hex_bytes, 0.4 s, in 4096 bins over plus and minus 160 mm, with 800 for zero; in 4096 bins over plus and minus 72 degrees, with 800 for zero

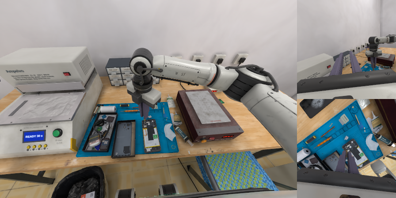R -20 387 272, 0 100 0, 78 0 -62, 9. L -370 125 195, 62 -1 79, 79 0 -62, 24. Base. Head -5 46. Camera 480, 0 72 70, 100 0 0

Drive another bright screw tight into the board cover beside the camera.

8057FD801801807A34FFF800800800800800800CFF800800800800800
